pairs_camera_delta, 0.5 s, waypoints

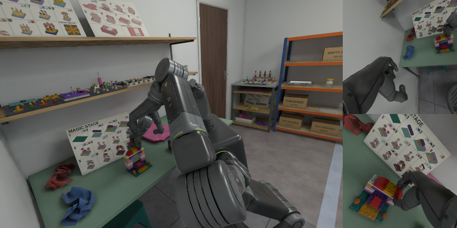R -214 209 1025, 9 94 34, -76 -16 63, 26, tips 16 23 124, 24 65 125, 7 65 125, -10 43 56, -22 42 51. L -81 71 547, 10 94 34, 98 -2 -21, 28, tips 16 -17 106, 16 -77 107, 6 -44 74, -10 -40 66, -21 -39 60. Base. Camera 648, -9 -94 -34

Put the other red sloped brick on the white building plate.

R: position x=+3 y=-32 z=+0 rotation rx=+0.0 ry=+0.0 rz=-0.1 grip=+13 thumb thumb_x=+0 thumb_y=-7 thumb_z=+0 index index_x=+0 index_y=+8 index_z=+0 middle middle_x=+0 middle_y=+9 middle_z=+0 ring ring_x=+0 ring_y=-1 ring_z=+1 little little_x=+0 little_y=-1 little_z=+1 | L: position x=-1 y=+0 z=+0 grip=-1 thumb thumb_x=+0 thumb_y=+1 thumb_z=+0 index index_x=+0 index_y=-1 index_z=+0 middle middle_x=+0 middle_y=+0 middle_z=+0 little little_x=+0 little_y=+0 little_z=+0 | base forward=+0 left=+0 turn_left=+0.0
